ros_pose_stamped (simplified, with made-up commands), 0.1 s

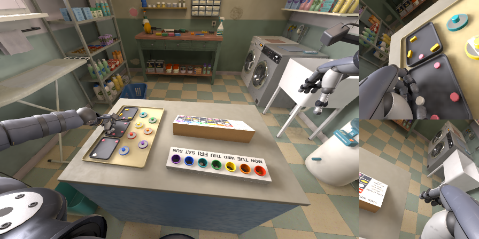R 568 -221 339, 0 0 -100, 100 0 0, 96, tips 15 -12 123, 21 106 124, 4 106 125, -13 107 122, -28 104 102. L 484 560 6, 0 0 -100, -90 -43 0, 14, tips 17 -27 106, 18 -67 108, 7 -44 74, -10 -40 66, -21 -39 60. Base. Head 20 42. Camera 129 29 553, 70 25 -67, 34 -94 0
right_pose: {position: {x: 0.5678, y: -0.2215, z: 0.3392}, orientation: {x: -0.707, y: -0.707, z: 0.000, w: 0.000}}
right_gripper: {position: 0.0960}
right_thumb: {thumb_x: 0.0149, thumb_y: -0.0120, thumb_z: 0.1231}
right_index: {index_x: 0.0211, index_y: 0.1056, index_z: 0.1242}
right_middle: {middle_x: 0.0039, middle_y: 0.1063, middle_z: 0.1253}
right_ring: {ring_x: -0.0125, ring_y: 0.1067, ring_z: 0.1216}
right_little: {little_x: -0.0282, little_y: 0.1043, little_z: 0.1022}
left_pose: {position: {x: 0.4836, y: 0.5603, z: 0.0061}, orientation: {x: -0.846, y: 0.534, z: -0.003, w: 0.000}}
left_gripper: {position: 0.0135}
left_thumb: {thumb_x: 0.0173, thumb_y: -0.0268, thumb_z: 0.1065}
left_index: {index_x: 0.0176, index_y: -0.0669, index_z: 0.1077}
left_middle: {middle_x: 0.0065, middle_y: -0.0438, middle_z: 0.0742}
left_ring: {ring_x: -0.0097, ring_y: -0.0403, ring_z: 0.0661}
left_little: {little_x: -0.0214, little_y: -0.0390, little_z: 0.0596}
base: {forward: 0.0000, left: 0.0000, turn_left: 0.000}
head: {pan: 0.347, tilt: 0.736}

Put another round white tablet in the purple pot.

right_pose: {position: {x: 0.5676, y: -0.2217, z: 0.3392}, orientation: {x: -0.707, y: -0.707, z: 0.000, w: 0.000}}
left_pose: {position: {x: 0.4834, y: 0.5592, z: 0.0016}, orientation: {x: -0.846, y: 0.534, z: -0.003, w: 0.000}}
left_gripper: {position: 0.0139}
left_thumb: {thumb_x: 0.0175, thumb_y: -0.0272, thumb_z: 0.1068}
left_index: {index_x: 0.0176, index_y: -0.0670, index_z: 0.1077}
left_middle: {middle_x: 0.0065, middle_y: -0.0438, middle_z: 0.0743}
left_ring: {ring_x: -0.0097, ring_y: -0.0404, ring_z: 0.0659}
left_little: {little_x: -0.0210, little_y: -0.0393, little_z: 0.0589}
base: {forward: 0.0001, left: 0.0000, turn_left: 0.000}
